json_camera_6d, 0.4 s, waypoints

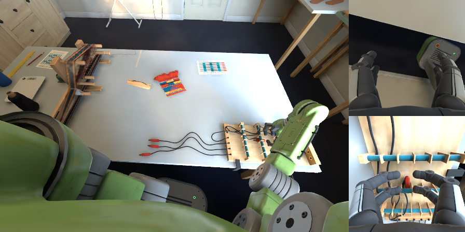R 489 116 728, 0 51 86, -3 86 -51, 23, tips 18 -19 131, 18 19 131, -18 20 131, -18 -19 130. L -470 236 613, 0 51 86, 99 -13 7, 126, tips 18 74 147, 18 -74 147, -18 -74 147, -18 74 147. Base. Camera 1469, 0 -51 -86
{"right": {"position": [0.489, 0.116, 0.728], "rotation": [0.999, 0.029, -0.015, -0.033, 0.859, -0.511], "gripper": 0.023, "thumb": [0.018, -0.019, 0.131], "index": [0.018, 0.019, 0.131], "middle": [-0.018, 0.020, 0.131], "ring": [-0.018, -0.019, 0.130]}, "left": {"position": [-0.470, 0.236, 0.613], "rotation": [-0.147, -0.851, 0.505, 0.989, -0.127, 0.074], "gripper": 0.126, "thumb": [0.018, 0.074, 0.147], "index": [0.018, -0.074, 0.147], "middle": [-0.018, -0.074, 0.147], "ring": [-0.018, 0.074, 0.147]}, "base": [0.000, 0.000, 0.000]}

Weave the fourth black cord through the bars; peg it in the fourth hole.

{"right": {"position": [0.488, 0.134, 0.757], "rotation": [1.000, 0.010, -0.003, -0.010, 0.858, -0.513], "gripper": 0.023, "thumb": [0.018, -0.019, 0.131], "index": [0.018, 0.019, 0.131], "middle": [-0.018, 0.020, 0.131], "ring": [-0.018, -0.019, 0.130]}, "left": {"position": [-0.470, 0.236, 0.613], "rotation": [-0.147, -0.850, 0.505, 0.989, -0.127, 0.073], "gripper": 0.126, "thumb": [0.018, 0.074, 0.147], "index": [0.018, -0.074, 0.147], "middle": [-0.018, -0.074, 0.147], "ring": [-0.018, 0.074, 0.147]}, "base": [0.000, 0.000, 0.000]}
